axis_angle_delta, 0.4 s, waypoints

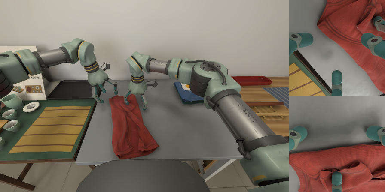R 580 20 20, 0 1 -100, -91 42 0, 97, tips 0 -55 146, 47 27 147, -51 30 146. L 584 184 77, 0 -20 -98, 9 -97 20, 77, tips 0 47 146, 40 -23 147, -40 -23 147. Base. Camera 110 -1 485, 74 -2 -67, -3 -100 0

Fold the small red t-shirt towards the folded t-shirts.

right position: -0.1 0.4 -0.3; rotation: -0.99 0.16 0.01 0.5; gripper: 11.1; thumb: 0.0 -0.7 0.0; index: 0.6 0.4 0.0; middle: -0.6 0.4 0.0
left position: 0.0 0.0 0.0; thumb: 0.0 0.0 0.0; index: 0.0 0.0 0.0; middle: 0.0 0.0 0.0
base: 0.0 0.0 0.0
